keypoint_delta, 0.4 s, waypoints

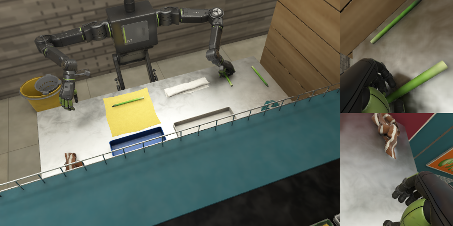R -558 1197 1062, -1 100 -1, -17 -2 -98, 42, tips 15 18 125, 21 75 126, 4 75 125, -13 76 122, -27 78 109. L 335 1307 1384, 0 100 0, -96 0 -29, 13, tips 18 -27 106, 17 -67 108, 7 -44 74, -10 -40 66, -21 -39 59. Base. Camera 2164, -2 77 64, 100 2 0

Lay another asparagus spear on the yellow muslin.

R500500500501500505499500496i500500500m500500500r500500500l500500500 L500500500508500502492500497t500495500i501507500m500500500r500500500l501500500 B500500500
